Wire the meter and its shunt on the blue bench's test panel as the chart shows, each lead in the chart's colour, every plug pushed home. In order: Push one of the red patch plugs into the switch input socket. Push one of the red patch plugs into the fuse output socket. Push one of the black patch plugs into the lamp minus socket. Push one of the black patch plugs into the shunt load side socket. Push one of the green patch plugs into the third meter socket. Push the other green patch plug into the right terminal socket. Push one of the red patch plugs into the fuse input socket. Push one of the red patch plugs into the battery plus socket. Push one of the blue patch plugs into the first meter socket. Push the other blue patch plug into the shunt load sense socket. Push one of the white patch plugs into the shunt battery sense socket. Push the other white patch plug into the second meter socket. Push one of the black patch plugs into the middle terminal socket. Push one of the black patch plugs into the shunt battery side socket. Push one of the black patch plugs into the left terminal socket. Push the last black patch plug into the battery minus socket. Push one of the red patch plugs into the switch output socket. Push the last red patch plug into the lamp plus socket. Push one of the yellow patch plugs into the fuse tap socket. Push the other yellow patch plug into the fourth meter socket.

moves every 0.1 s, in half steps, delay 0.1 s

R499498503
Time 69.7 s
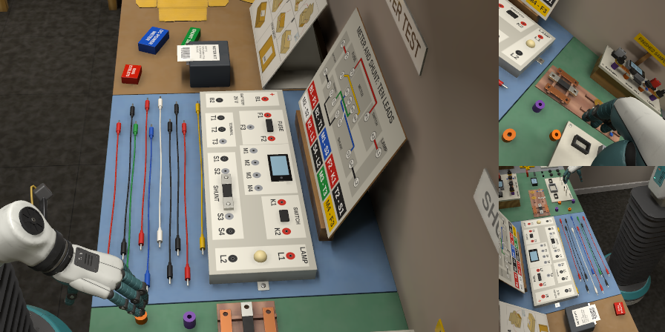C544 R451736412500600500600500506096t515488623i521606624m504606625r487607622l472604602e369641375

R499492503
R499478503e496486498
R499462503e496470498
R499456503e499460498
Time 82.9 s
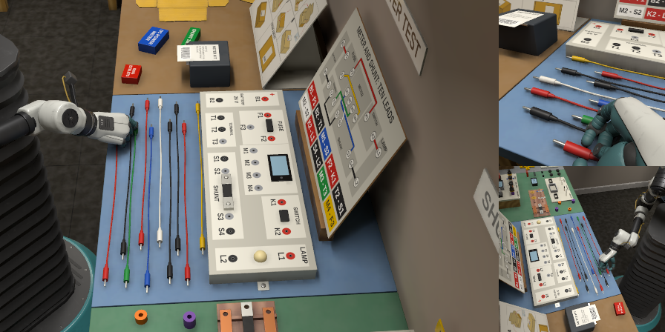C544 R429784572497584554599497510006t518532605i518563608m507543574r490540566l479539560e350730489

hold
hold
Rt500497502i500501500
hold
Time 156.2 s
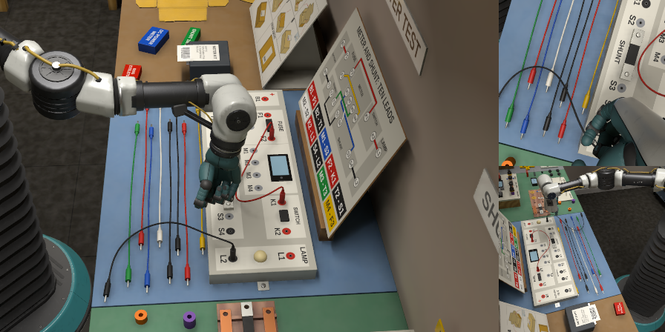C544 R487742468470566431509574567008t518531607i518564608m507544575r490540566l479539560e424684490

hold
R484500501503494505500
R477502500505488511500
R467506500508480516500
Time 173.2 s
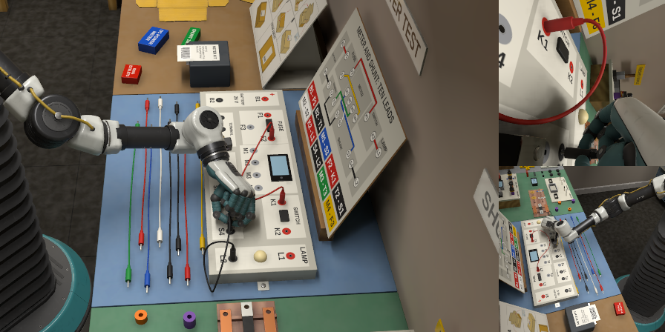C544 R502769481481573434590486458000t516537607i518557609m507545563r490543556l478542551e412719506

R497518502497476492500
R496518500500468496500
R496516500499464498500
R497518499500464500500
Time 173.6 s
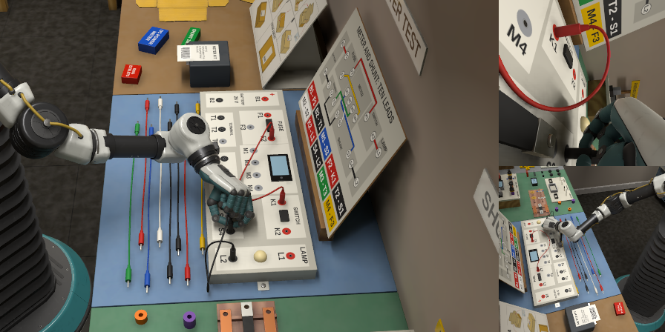C544 R502771482496572430595480474000t515538606i518559610m507545563r490543556l478542551e407719499

R497520499501466502500
R498520501501474502500
hold
R500518500
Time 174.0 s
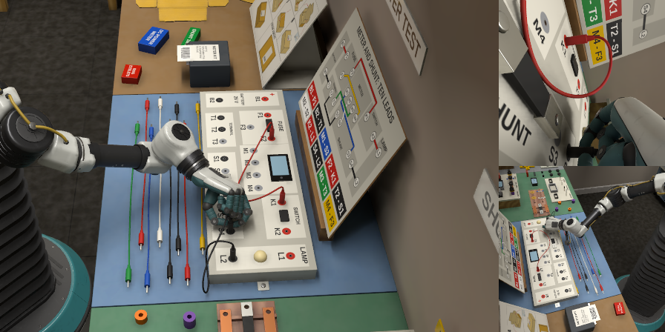C544 R502771482510571430598480494000t514539604i518560610m507545563r490543556l478542551e403715489

Rt508526482i508469474
hold
R500514500t508525483i508470475
R497506499t507519489i506476482m500500502r500499502l500499501
R496496500t505504499i502490493m500498507r500499503l501498505
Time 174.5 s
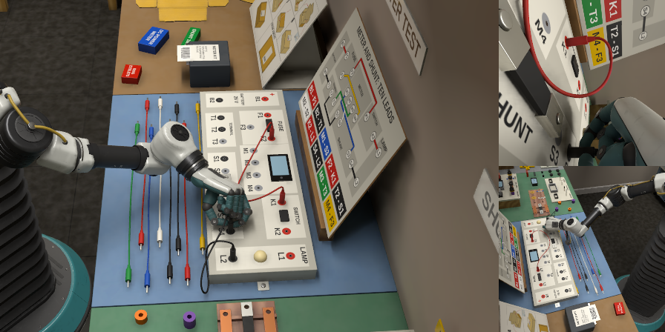C544 R502771482511571431598480494000t514539604i518560610m507545563r490543556l478542551e403715488

R494492506t504492504i500502497m499500508r500498508l501497506
R494490513t504491504i500505498m499501507r500498505l501498507
R495480522t503491503i500505498m500500503r500499504
R496462528t500496500m500500502r499500504l500500502
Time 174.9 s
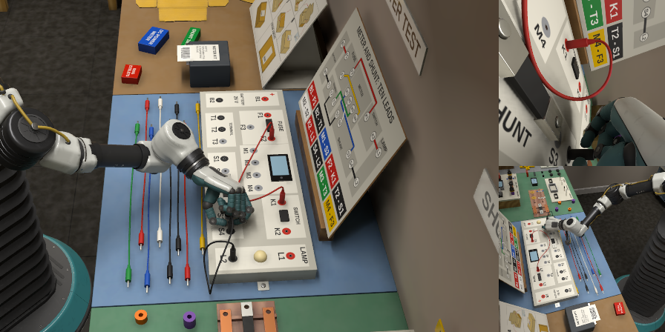C544 R502771483510572431598481494007t518532608i518562608m506544571r490541563l479539558e403713486

R498444532i500501500m500500502r500500503l500500501
R500430533502500499500t499501499i500500501m500500503
R492420547506502499500i500499501m500500502
R481420564513502499500
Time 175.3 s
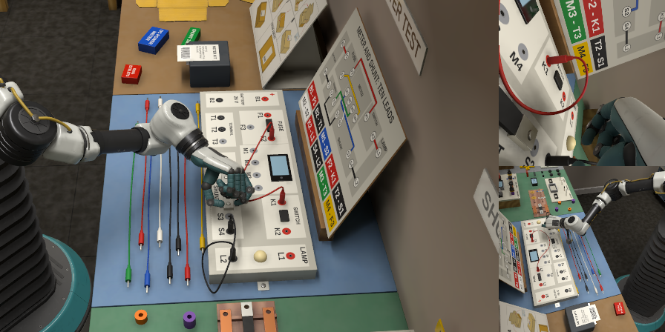C544 R502760489511572432598480494009t518530607i518564608m506544574r490540566l478539559e405707483

R465438580515502498500
R455458587518500498500e543398494
R451480580516498499500e520452497
R468492551510498501500e504488500
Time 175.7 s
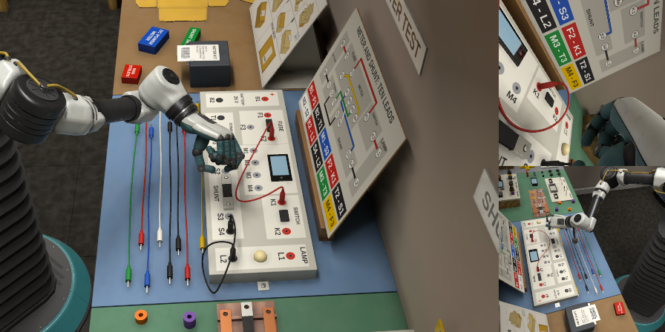C544 R495750504512579440597479492008t517530607i518563608m506544574r490540566l478539559e413689479

Re492516498
hold
hold
R498496501
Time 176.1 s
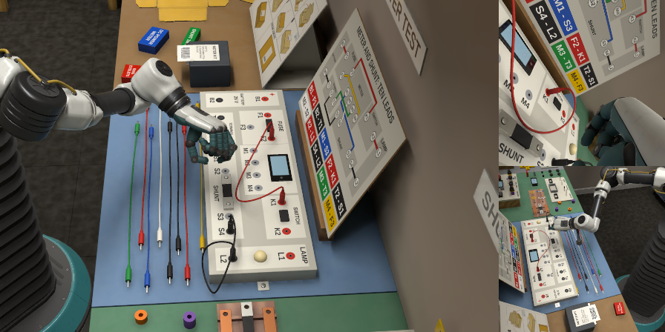C544 R492750508512581442598480491008t517530607i518563608m506544574r490540566l478539559e414687479

hold
hold
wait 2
R500498500
hold
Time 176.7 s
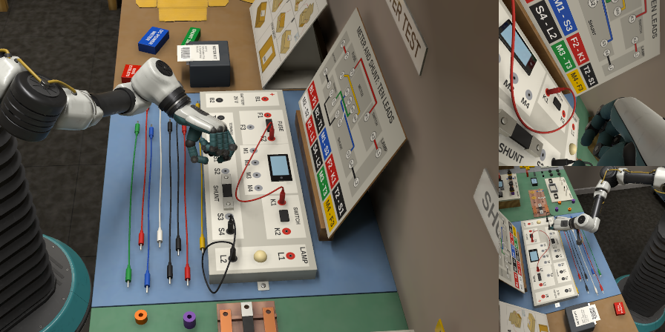C544 R492750508512581442598480491008t517530607i518563608m506544574r490540566l478539559e414687479

R498498501
hold
hold
R485498521505500497500
